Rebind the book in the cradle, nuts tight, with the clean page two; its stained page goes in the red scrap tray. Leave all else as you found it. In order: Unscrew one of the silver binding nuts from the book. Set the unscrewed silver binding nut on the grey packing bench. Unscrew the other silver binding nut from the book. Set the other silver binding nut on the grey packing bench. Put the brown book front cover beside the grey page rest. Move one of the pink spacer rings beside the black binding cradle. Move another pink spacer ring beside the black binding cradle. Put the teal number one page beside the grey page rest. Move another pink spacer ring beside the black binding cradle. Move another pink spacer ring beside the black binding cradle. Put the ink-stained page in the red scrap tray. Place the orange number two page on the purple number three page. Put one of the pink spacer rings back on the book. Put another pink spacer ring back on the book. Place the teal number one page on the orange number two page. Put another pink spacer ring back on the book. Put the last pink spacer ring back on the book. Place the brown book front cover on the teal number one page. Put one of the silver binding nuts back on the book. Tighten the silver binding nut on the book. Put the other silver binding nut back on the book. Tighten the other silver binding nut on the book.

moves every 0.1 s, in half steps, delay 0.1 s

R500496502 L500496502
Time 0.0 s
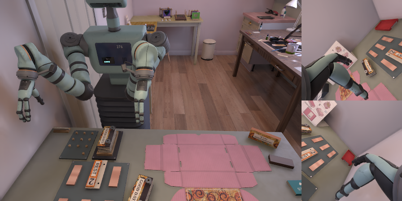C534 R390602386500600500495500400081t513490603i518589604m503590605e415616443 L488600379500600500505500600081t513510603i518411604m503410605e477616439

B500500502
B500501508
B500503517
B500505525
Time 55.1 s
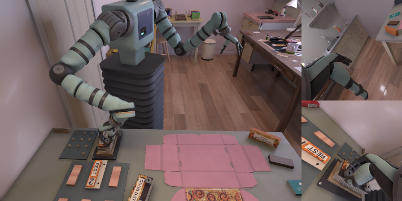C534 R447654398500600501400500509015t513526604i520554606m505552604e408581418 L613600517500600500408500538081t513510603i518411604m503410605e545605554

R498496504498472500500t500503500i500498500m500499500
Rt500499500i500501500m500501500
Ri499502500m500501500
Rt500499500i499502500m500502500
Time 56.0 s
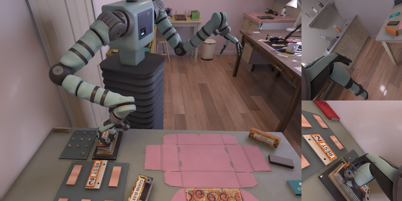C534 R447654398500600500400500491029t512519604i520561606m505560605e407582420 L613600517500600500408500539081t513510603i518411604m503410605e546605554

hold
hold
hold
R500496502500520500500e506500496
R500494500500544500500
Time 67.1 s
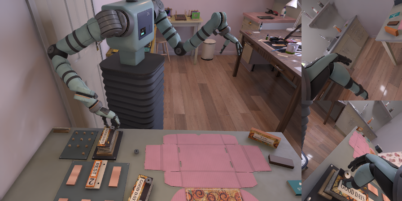C534 R448654420500600500598500478033t513517604i520562606m505562605e382579472 L613600517500600500408500538081t513510603i518411604m503410605e545605554

R500504502500500500500
hold
hold
Rt500502500i500496500m500497500
Rt500508500i500494500m500492500
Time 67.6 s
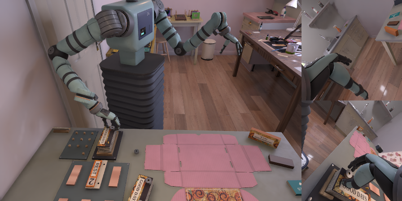C534 R448655420500600500598500478032t513517604i520562606m505562605e382580472 L613600517500600500408500538081t513510603i518411604m503410605e545605554

Rt500511500i500494500m500489500
Ri500494500m500495500
Rt500504500i500494500m500500499
Rt500502499i499497499m500497499
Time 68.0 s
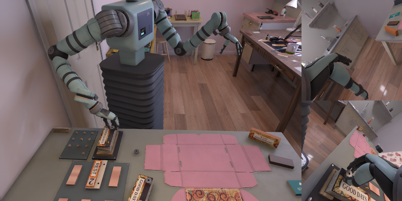C534 R448654420500600500598500478018t513524605i520555606m505555606e382580472 L613600517500600500408500538081t513510603i518411604m503410605e545605554

Rt501509497i499495498m500493497
Rt501512496i499495498m500492498
R500498500500498500500
R502498500500482500500i499494499m499493498
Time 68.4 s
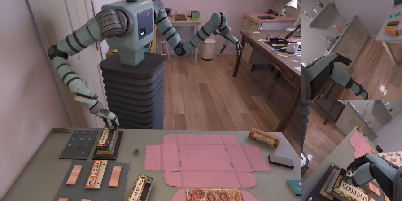C534 R448655420500600500598500478016t513525604i520553605m506554605e382580472 L613600517500600500408500538081t513510603i518411604m503410605e545605554

R502498500500460500500i499494498m499492497
R500498500500432500500e501488428
R500498500500408500500t499512496
R502498500500400500500t499514495i499494498
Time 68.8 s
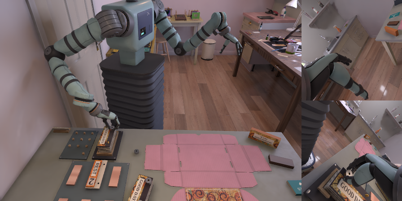C534 R448655420500600500599500517015t514525604i520553605m505553605e383577457 L613600517500600500408500538081t513510603i518411604m503410605e546605554

R502496500500398500500t499516495i499493498m500492497
R502496502500398500500t499518494i499492498m500491497
R502496502500398502500t499517494
R500498502500396502500
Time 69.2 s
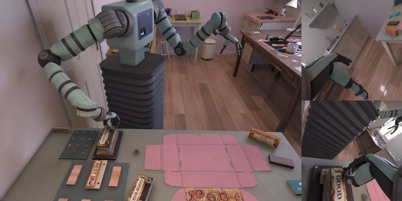C534 R448655420501600500559499581014t514525604i521552605m505553605e390575436 L613600517500600500408500539081t513510603i518411604m503410605e546605554

R500498502500396500500e549500429
R500498502500398500500
R500498502498398502500
R500498504498396502500
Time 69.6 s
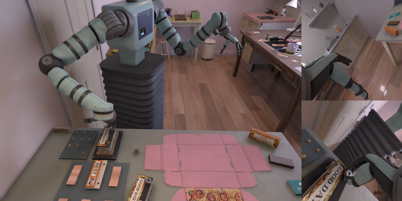C534 R448655419501600500485500599014t514525604i521552605m505553605e400574422 L613600517500600500408500538081t513510603i518411604m503410605e546605554

R500498504500398500500e543506463
R500498504500398500500
R500498504498398500500e530512483
R500498504498398500500
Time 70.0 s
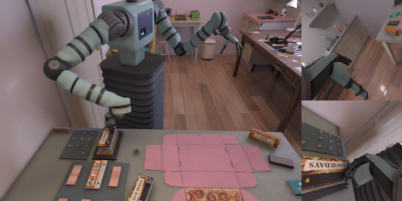C534 R448655420501600501420500560014t514525604i521552605m505553605e408575415 L613600517500600500408500538081t513510603i518411604m503410605e546605554

R500498504498402500500e510516500
R500498504498422500500
R500498504500446500500t499513496i499495498m500493497
R500498504500472500500t499504499i499498499m500497499
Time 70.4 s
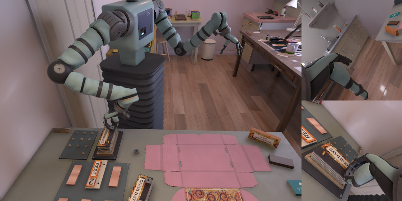C534 R448655420500600500400500499014t514525604i521552605m505553605e409577415 L613600517500600500408500538081t513510603i518411604m503410605e545605554

Rt500499500i500501500m500501500
Rt500499500i500501500m500501500
Rt500498500i500502500m500502500
Rt500498500i500502500m500502500
Rt500494500i500507500m500507500
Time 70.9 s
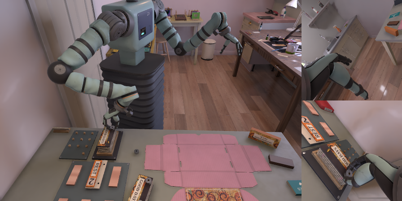C534 R448655420500600500400500491020t514523604i521555605m505555606e409578415 L613600517500600500408500539081t513510603i518411604m503410605e545605554

Rt499494500i500507500
hold
Rt499498500i499503500
Ri499501500
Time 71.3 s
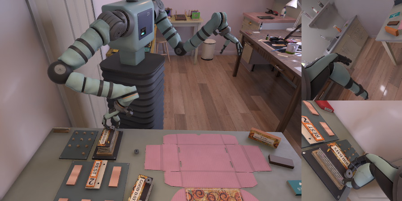C534 R448655420500600500400500491032t513517604i520562605m506562606e409578415 L613600517500600500408500538081t513510603i518411604m503410605e545605554

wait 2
R498494502498518500500
R498494502498540500500e500496498
R500494502500568500500
R500494502500590498500e492488500
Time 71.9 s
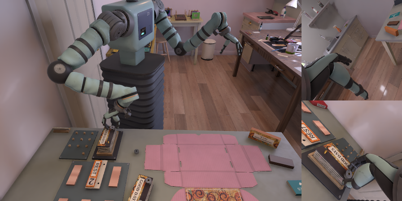C534 R448654420500600500401500513032t513517604i520562605m505562606e409576415 L613600517500600500408500539081t513510603i518411604m503410605e545605554

R500494500500600498500
R498496502502602500500e474490516
R498494502500602500500
R498494502500600500500
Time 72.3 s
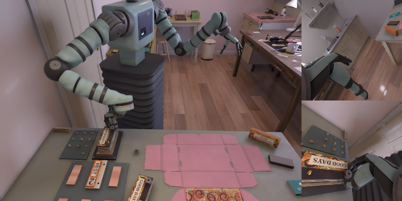C534 R448654420500600500437500578032t513517604i520562605m505562606e404574418 L613600517500600500408500539081t513510603i518411604m503410605e546605554

R498496502500600500500e457500543
R498498502500600500500
R498498502500600498500
R498498502500600498500
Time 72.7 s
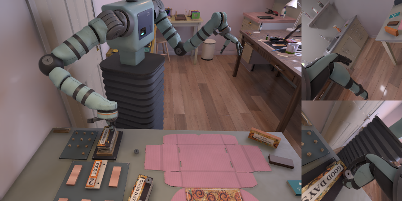C534 R448654419500600500510500600032t513517604i520562605m505562606e394573429 L613600517500600500408500539081t513510603i518411604m503410605e546605555

R498498502498600500500e453510581
R498498504498600500500
R500498504500600498500
R500498504500600498500
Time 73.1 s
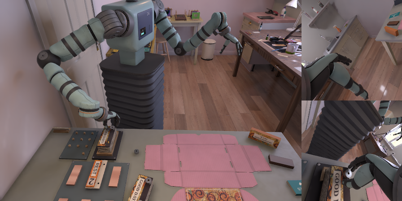C534 R448654419500600500577500564032t513517604i520562605m505562606e385575447 L613600517500600500408500539081t513510603i518411604m503410605e546605554

R500498504498602500500
R500498504498596500500t500502500i500498500m500497499e486514602
R502498504498576498500t500503500i500499500
R504498504498552498500t500507499i500497500m500496499
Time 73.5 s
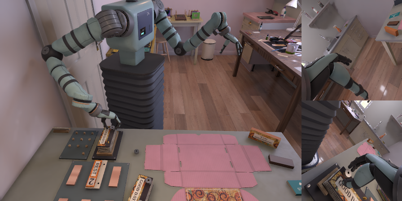C534 R447654419500600500600500496030t513518604i520561605m505560605e381577468 L613600517500600500408500538081t513510603i518411604m503410605e545605554

R504500504500526500500t500504500i500496500m500496500
R502502502500508500500t500503500i500491500m500496500
Rt500502501i500495500m500496501
R500500502500496500500t500503500i500495500m500496500
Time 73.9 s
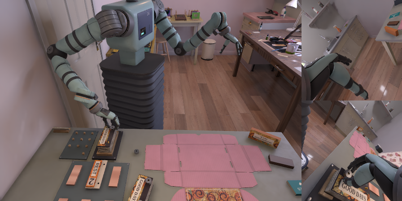C534 R448654420501600500597499478021t513522604i520556605m505556605e382579472 L613600517500600500408500539081t513510603i518411604m503410605e546605554

R500498502500480500500t500503500i500501500m500495500
R500498502500458502500t499500500i500499500m500499500
R500498502500432502500t500505499i499496499m500498499e503488428
R500498502500410500500t501509498i499493498m500496498
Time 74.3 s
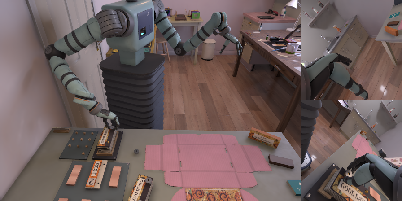C534 R448654420500600500600500500018t513523605i520555606m505554606e382576462 L613600517500600500408500538081t513510603i518411604m503410605e545605554

R502498500500400500500t501507498i499494498m500496498
R502498500500398500500t501508498
R500496502500398500500t501509498m500496499
R500496502500398500500t500510497i499494498
